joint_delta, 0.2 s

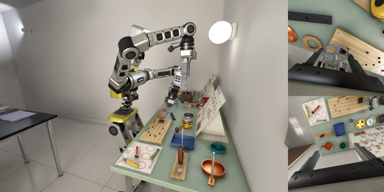R joints 142 31 -125 72 -48 101 -149, 467 -227 1222, 0 0 -100, 0 100 0, 110. L joints 98 31 -114 117 -71 68 -90, 287 78 891, -34 -8 -94, 23 -97 0, 79. Torso joints 405. Base. Camera 549 -974 1314, -38 89 -26, 92 38 -5

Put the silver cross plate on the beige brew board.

R500500500499501501500500 L479393519477495511475490 T499 B500500500
